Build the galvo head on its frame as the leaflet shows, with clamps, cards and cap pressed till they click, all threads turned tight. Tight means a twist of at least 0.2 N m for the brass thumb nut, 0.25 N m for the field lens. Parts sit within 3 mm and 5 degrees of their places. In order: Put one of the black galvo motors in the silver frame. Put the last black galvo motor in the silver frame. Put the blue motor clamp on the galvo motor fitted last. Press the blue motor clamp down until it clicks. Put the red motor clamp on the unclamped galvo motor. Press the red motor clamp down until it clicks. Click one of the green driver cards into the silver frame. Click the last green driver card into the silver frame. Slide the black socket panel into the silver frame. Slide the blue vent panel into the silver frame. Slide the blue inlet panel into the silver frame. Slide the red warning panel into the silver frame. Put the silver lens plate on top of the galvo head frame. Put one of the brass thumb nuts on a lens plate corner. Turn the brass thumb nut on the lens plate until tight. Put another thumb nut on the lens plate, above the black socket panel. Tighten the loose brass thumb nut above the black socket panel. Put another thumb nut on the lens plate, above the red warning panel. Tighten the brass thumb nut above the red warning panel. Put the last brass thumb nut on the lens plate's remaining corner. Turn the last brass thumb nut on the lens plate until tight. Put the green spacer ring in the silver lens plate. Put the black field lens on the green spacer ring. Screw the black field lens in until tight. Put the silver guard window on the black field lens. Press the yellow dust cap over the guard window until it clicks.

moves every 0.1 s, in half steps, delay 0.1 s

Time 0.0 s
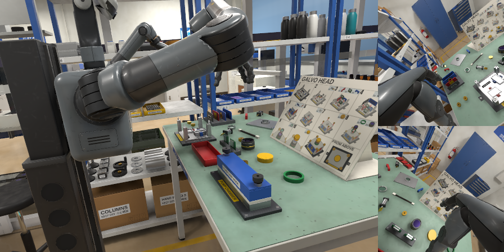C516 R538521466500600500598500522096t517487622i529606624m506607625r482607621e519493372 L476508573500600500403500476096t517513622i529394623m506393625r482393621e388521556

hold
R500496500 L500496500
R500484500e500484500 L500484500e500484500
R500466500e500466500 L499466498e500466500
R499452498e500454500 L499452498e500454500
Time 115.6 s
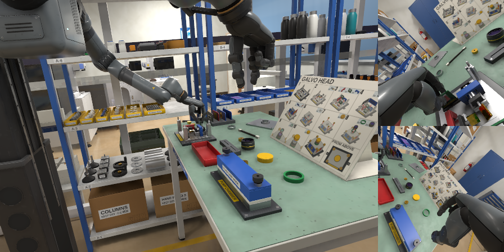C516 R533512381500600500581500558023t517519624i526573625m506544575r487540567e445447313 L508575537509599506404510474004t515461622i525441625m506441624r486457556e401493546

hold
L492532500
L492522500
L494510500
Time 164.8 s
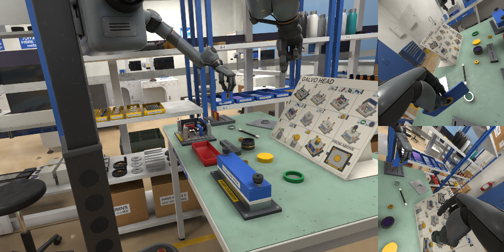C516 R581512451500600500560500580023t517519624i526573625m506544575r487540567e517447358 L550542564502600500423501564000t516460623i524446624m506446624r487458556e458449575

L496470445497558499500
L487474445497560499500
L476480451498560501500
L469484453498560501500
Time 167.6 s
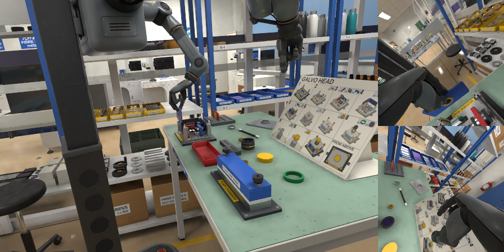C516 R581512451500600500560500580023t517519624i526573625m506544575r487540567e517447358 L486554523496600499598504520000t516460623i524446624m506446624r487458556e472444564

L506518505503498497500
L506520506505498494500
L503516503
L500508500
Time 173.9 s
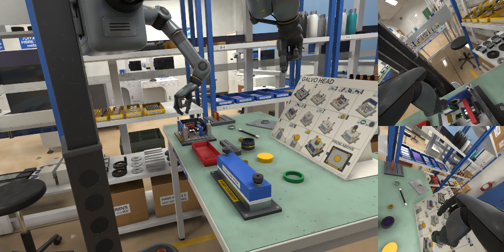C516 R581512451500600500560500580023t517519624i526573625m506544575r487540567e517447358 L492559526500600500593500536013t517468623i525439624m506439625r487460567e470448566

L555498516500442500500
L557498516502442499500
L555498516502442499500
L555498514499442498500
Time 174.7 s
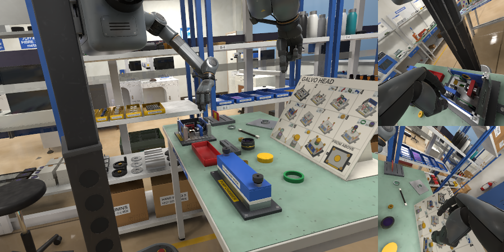C516 R581512451500600500560500580023t517519624i526573625m506544575r487540567e517447358 L516558533499600501528500596013t517468623i525439624m506439625r487460567e464454570

L555498514500442500500
L557496514500442500500
L553498517502442499500
L551498518502442499500
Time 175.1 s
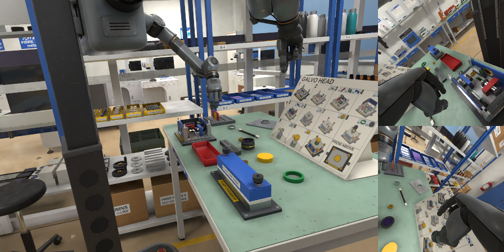C516 R582512451500600500560500580023t517519624i526573625m506544575r487540567e517447358 L528557537499600500485499599013t517468623i525439624m506439625r487460567e461456572

L550498520502442499500
L542502527502444499500
L536504535502442499500
L528506542502442499500
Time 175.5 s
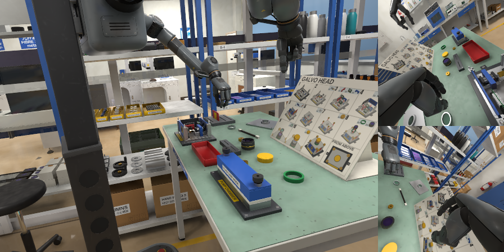C516 R582512451500600500560500580023t517519624i526573625m506544575r487540567e517447358 L538557543498600501445499583013t517468623i525439624m506439625r487460567e460456572

L519508548502442499500
L512510559500442500500
L504512566500444500500
L496516575502442499500
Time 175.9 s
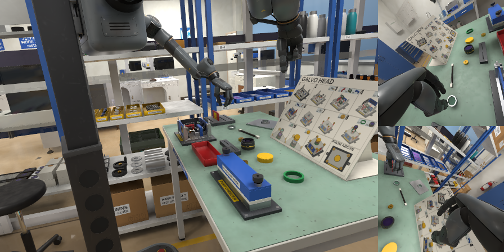C516 R582512451500600500560500580023t517519624i526573625m506544575r487540567e517447358 L542559554498600500415499552013t517468623i525439624m506439625r487460567e456456575

L491516580502442499500
L484518589503442501500
L478522593501442502500
L477520589500446500500
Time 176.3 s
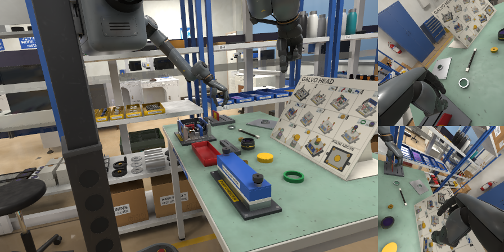C516 R581512451500600500560500580023t517519624i526573625m506544575r487540567e517447358 L539562572498600500401498511013t517468623i525439624m506439625r487460567e451456577

L478518578502452499500
L485512559503464501500
L490508536501478502500
L498502515500490500500
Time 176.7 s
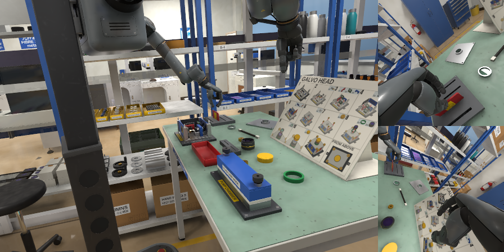C516 R581512451500600500560500580023t517519624i526573625m506544575r487540567e517447358 L535566587498600499402498480013t517468623i525439624m506439625r487460567e448456579

L499502504
hold
hold
L499516504504500499500
L499532509
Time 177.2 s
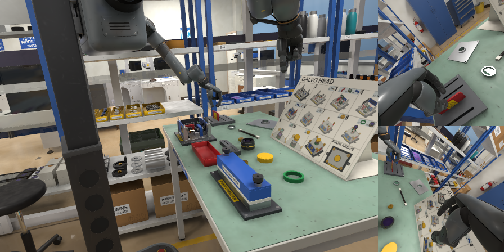C516 R582512451500600500560500580023t517519624i526573625m506544575r487540567e517447358 L535566588498600499403498477013t517468623i525439624m506439625r487460567e448457579

L499540509504500499500
L502536506
L500528500
L500516500
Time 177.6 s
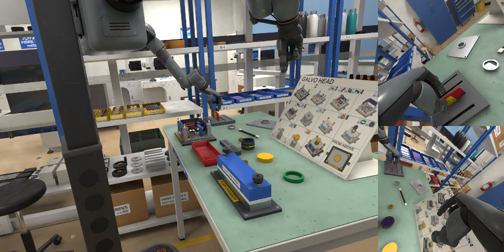C516 R582512451500600500560500580023t517519624i526573625m506544575r487540567e517447358 L535573590499600502403499477013t517468623i525439624m506439625r487460567e447465577

L500508500
hold
hold
hold
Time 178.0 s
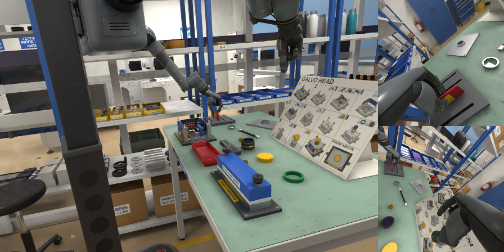C516 R582512451500600500560500580023t517519624i526573625m506544575r487540567e517447358 L535576590499600502403499477013t517468623i525439624m506439625r487460567e447468576

Lt500496500i500504500m500505500
hold
Lt500496500i500504500m500505500
Lt500496500i500505500m500505500
Lm500505500
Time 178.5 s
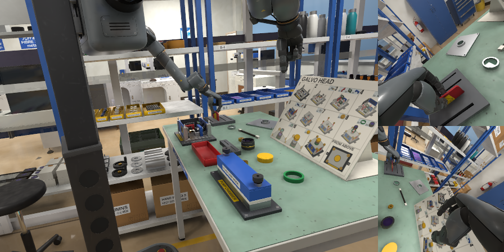C516 R581512451500600500560500580023t517519624i526573625m506544575r487540567e517447358 L535576590499600502403499477004t517464623i524443624m506444625r487460567e447468576

Lt500496500i500505500m500505500
Lt501494498i500502499m500503498
Lt502482493i499507497m500508495r500500497
Lt504471486i499512493m500513491
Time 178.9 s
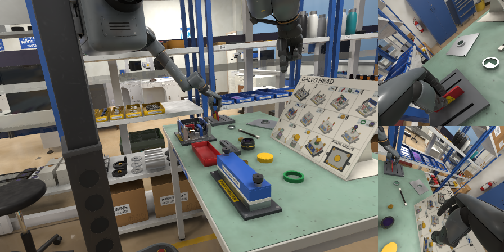C516 R581512451500600500560500580023t517519624i526573625m506544575r487540567e517447358 L535576590499600502403499477001t516464624i524446625m506446626r487460567e447467576

Lt504471485i499514493m500514491r500500497
Lt505471486i499515493m500515491r500500497
Lr500500497
Lr500500497
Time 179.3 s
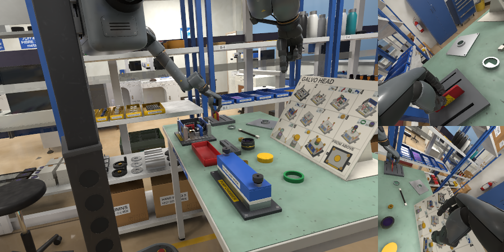C516 R582512451500600500560500580023t517519624i526573625m506544575r487540567e517447358 L535576590499600502403499477000t516460622i524446624m506446624r487460563e447468576

Lr500500497
hold
L497484499r500499497
L497460499
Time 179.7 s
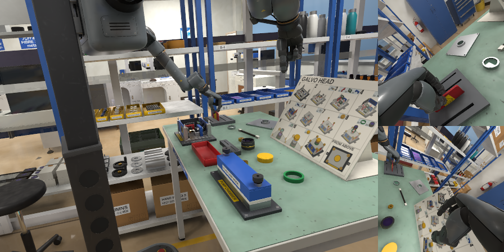C516 R582512451500600500560500580023t517519624i526573625m506544575r487540567e517447358 L535576590499600502403499477000t516460623i524446624m506446624r487460559e447468576

L499440490497504499500
L497430471497512499500i499516493r500499499
L496438445498524501500
L497456421498536501500
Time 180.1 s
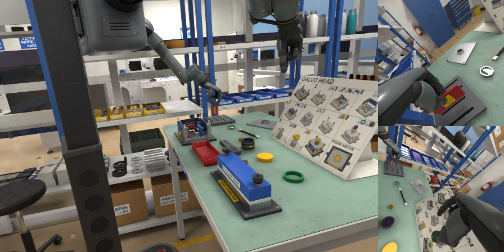C516 R581512451500600500560500580023t517519624i526573625m506544575r487540567e518447358 L535563586500600501401500483000t516460623i524446624m506446624r487458557e446457579

L496472405497544499500
L496476399499546498500
L493476397499548498500
L494476399499548498500
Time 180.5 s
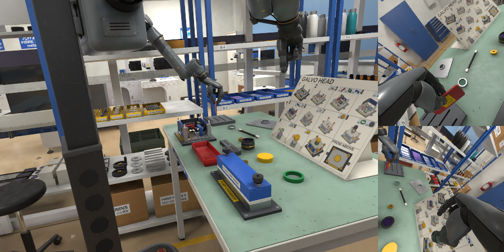C516 R582512451500600500560500580023t517519624i526573625m506544575r487540567e518447358 L534557566501600501401501515000t516460623i524446624m506446624r487458557e445451581

L489478403497546499500
L484478402497548499500
L475480405497550499500
L466480410497552499500
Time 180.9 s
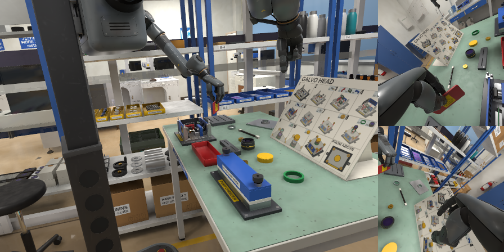C516 R582512451500600500560500580023t517519624i526573625m506544575r487540567e517447358 L532552544502600500413502549000t516460623i524446624m506446624r487458557e447448580

L455480416497552499500
L446480420497552499500
L437482425497554499500e494500502
L430484430497556499500e499498503
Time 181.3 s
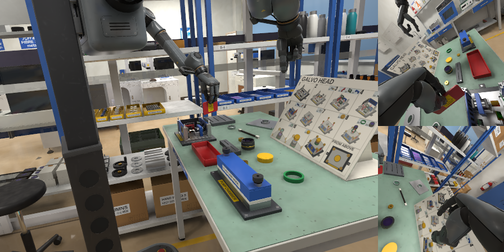C516 R582512451500600500560500580023t517519624i526573625m506544575r487540567e517447358 L522549526503600498438503578000t516460623i524446624m506446624r487458557e449445579

L427488435496556499500
L430492438496552501500
L442512449498540501500
L465540469500524500500
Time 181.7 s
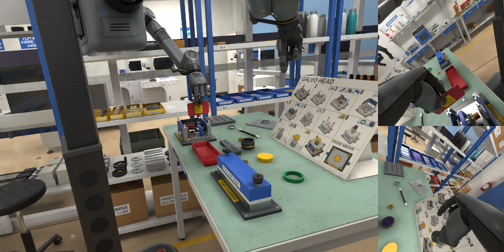C516 R581512451500600500560500580023t517519624i526573625m506544575r487540567e517447358 L507547512502600496473505596000t516460623i524446624m506446624r487458557e449445579

L483546484498512501500
L496524495
hold
hold
